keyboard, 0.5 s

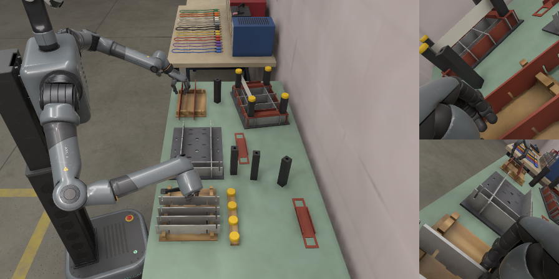R -85 966 801, 0 100 0, -1 0 100, 0, tips 16 38 124, 24 53 125, 6 54 125, -13 53 122. L -170 960 1562, 0 100 0, -100 0 0, 30, tips 17 -24 124, 26 -70 125, 6 -70 125, -15 -70 121. Base. Camera 1044, 0 64 76, 100 1 0

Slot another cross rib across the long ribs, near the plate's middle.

R> d4 r50 w62
